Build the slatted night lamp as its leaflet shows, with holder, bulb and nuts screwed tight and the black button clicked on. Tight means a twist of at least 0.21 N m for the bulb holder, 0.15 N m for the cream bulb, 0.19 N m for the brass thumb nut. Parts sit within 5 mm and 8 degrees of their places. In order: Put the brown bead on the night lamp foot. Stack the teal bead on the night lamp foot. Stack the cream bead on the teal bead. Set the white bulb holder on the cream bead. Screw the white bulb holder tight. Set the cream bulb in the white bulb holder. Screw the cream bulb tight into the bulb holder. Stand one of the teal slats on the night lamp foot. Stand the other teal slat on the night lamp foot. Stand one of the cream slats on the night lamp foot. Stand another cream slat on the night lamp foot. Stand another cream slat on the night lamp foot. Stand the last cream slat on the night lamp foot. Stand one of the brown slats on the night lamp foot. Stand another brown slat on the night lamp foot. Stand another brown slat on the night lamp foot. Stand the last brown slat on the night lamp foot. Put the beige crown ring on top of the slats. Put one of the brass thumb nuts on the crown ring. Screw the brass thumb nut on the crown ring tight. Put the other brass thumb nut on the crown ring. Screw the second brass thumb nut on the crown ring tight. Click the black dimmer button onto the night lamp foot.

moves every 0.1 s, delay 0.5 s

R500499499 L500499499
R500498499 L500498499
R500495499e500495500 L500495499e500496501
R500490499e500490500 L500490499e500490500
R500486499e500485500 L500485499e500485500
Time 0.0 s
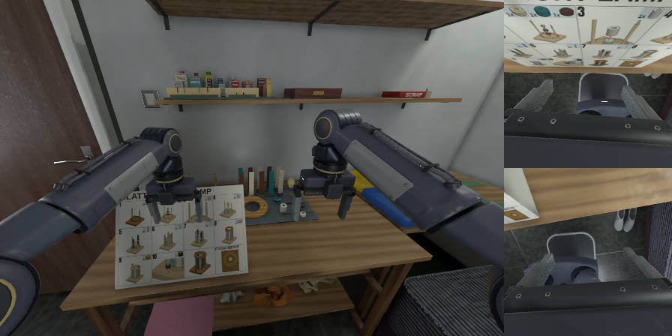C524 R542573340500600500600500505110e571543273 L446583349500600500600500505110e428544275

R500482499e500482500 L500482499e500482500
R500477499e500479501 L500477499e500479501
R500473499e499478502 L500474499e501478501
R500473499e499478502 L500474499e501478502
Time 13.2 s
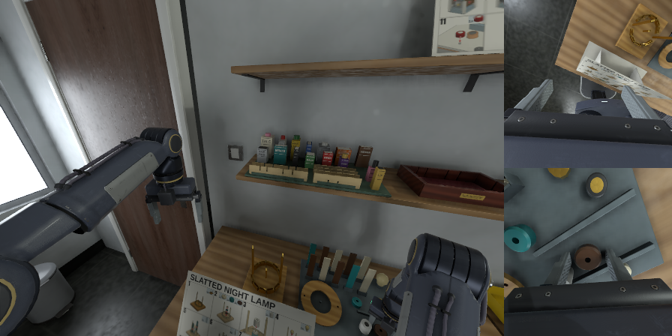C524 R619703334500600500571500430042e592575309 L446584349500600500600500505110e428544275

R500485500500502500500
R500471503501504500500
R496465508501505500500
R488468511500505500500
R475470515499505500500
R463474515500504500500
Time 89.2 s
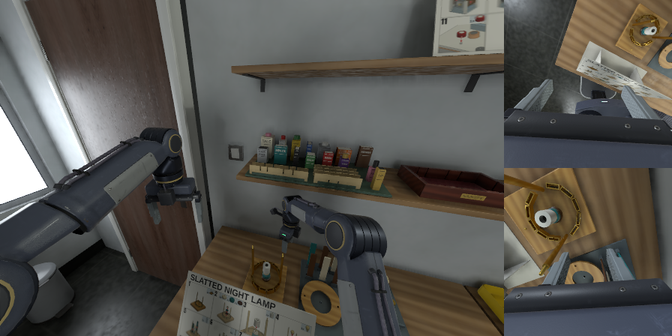C524 R545658391500600500558500581058e558567318 L446584349500600500600500505110e428544275

R554499478
R555499481
R555499483
R554499484
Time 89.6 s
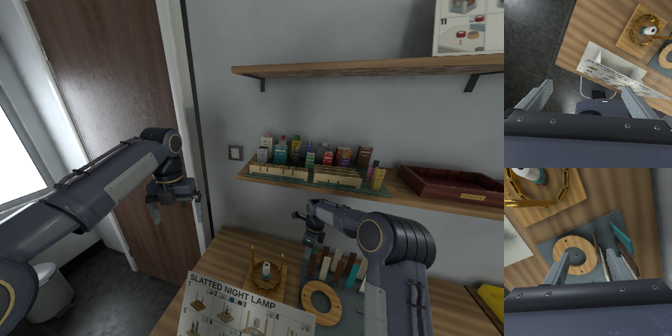C524 R566656380500600500558500581058e569560309 L446584349500600500600500505110e428544275

R554498485
R555499486500499499500
R556500487
R555504491
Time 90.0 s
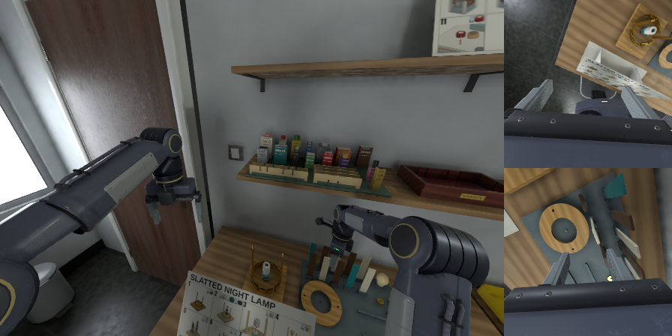C524 R589656371500600500558500581058e579560303 L446584349500600500600500505110e428544275

R554510498
R551517505
R544526514501499500500
R535532520
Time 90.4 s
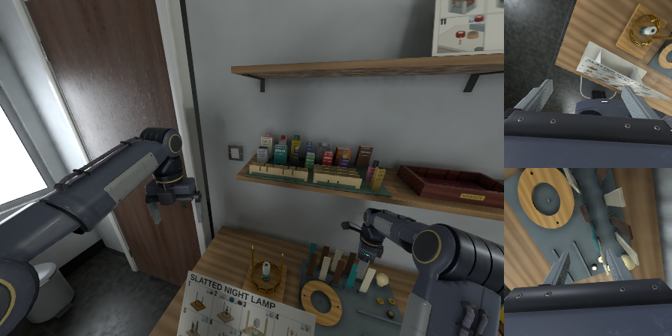C524 R616656365500600500557500582058e587562300 L446584349500600500600500505110e428544275

R527537522
R518536519500501499500
R509531511
R503522505
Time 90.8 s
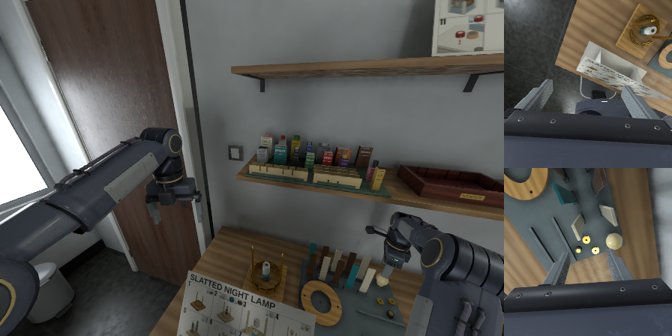C524 R635662366500600500557500582058e596576306 L446584349500600500600500505110e428544275

R500509501
hold
hold
hold
